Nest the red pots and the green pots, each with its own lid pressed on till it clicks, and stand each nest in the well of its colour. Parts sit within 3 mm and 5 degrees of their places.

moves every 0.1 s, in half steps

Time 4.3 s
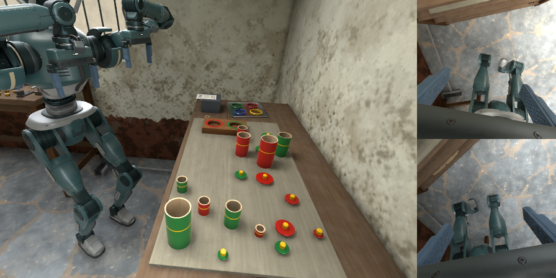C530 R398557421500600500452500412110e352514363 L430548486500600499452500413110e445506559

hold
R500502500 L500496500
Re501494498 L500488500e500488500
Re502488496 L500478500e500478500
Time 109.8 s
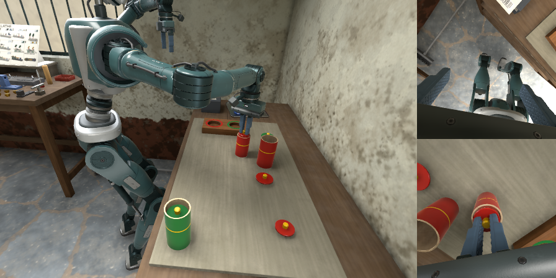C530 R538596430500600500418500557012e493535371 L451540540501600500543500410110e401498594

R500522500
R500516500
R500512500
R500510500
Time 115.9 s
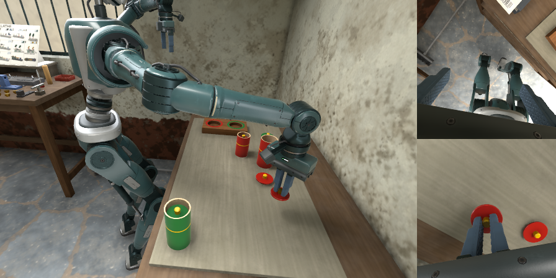C530 R552598361500600500431501572012e479533359 L451540540500600500543500410110e401498594

R484442597
R484442595
R486444596
R485444598502502501500
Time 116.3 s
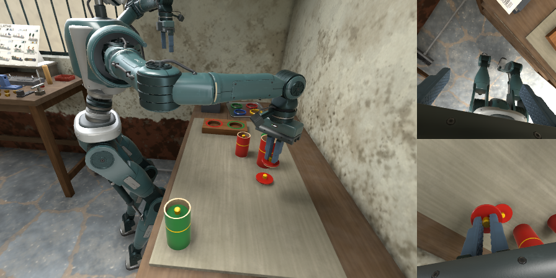C530 R549586380500600499431501572012e477532357 L451540540500600500543500410110e401498594

R484454601
R484470606
R482486609
R481498611
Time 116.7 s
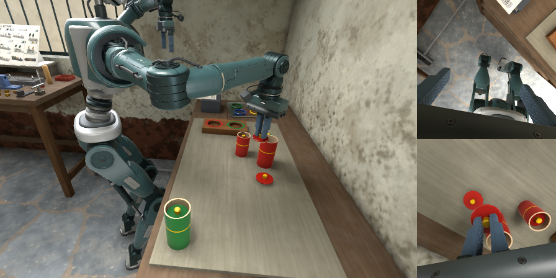C530 R544580402500600500432500573012e481532360 L451540540501600500543500410110e401498594

R481504611e540498528
R482508609e542498532
R484518599e540500533
R486532582
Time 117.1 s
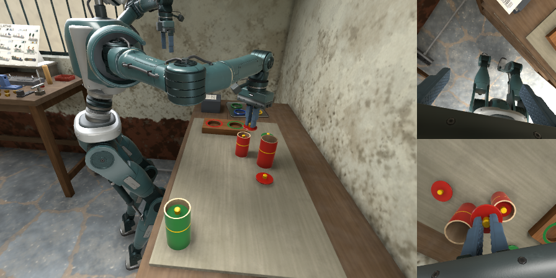C530 R540583424500600499432500573012e489532367 L451540540501600500543500410110e401498594

R489536559
R492532539
R497520521
hold
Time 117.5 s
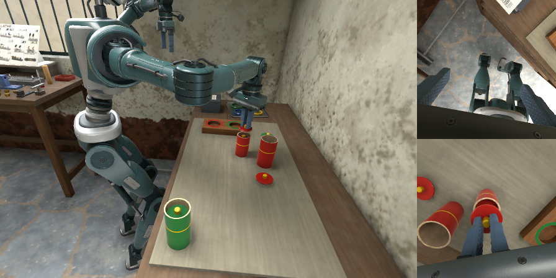C530 R539589431500600500432500573012e493533371 L451540540501600500543500410110e401498594

R500502500
hold
hold
R497506496
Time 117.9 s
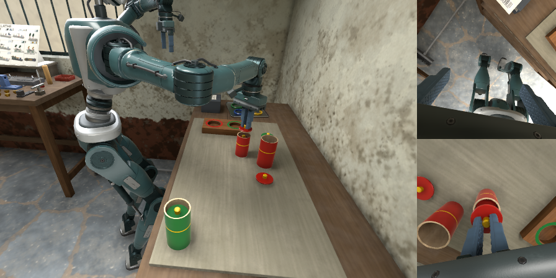C530 R539589431500600500432500573012e493533371 L451540540501600500543500410110e401498594

R496512496
R496516496
R498516499
R500516500
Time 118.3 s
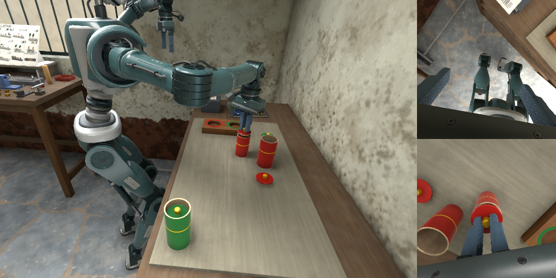C530 R538592430499600500432500573012e493534371 L451540540501600500543500410110e401498594

R500512500
R500510500
R500508500
R500508500
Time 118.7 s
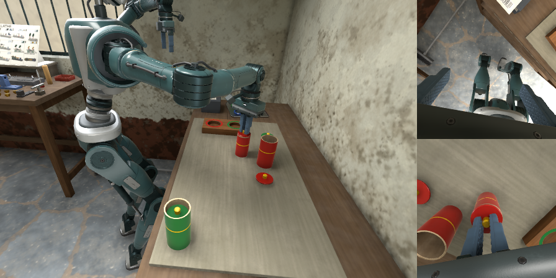C530 R538594430500600500432500573012e493535371 L451540540501600500543500410110e401498594

R500510500
R500512500
R500514500
R500518500
